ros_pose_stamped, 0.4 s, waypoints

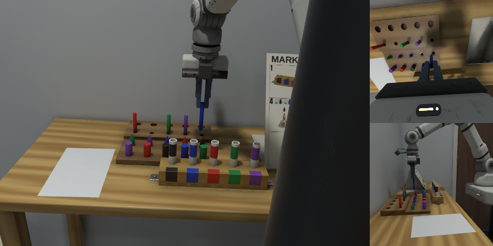R 622 125 143, 0 0 -100, -6 -100 0, 9. Base. Camera -177 219 463, 90 -6 -43, -4 -100 4
pose: {position: {x: 0.6217, y: 0.1250, z: 0.1431}, orientation: {x: 1.000, y: -0.030, z: 0.000, w: 0.002}}
gripper: {position: 0.0093}
base: {forward: 0.0000, left: 0.0000, turn_left: 0.000}

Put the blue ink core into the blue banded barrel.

pose: {position: {x: 0.4941, y: 0.1533, z: 0.1958}, orientation: {x: 1.000, y: -0.030, z: -0.004, w: 0.002}}
gripper: {position: 0.0003}
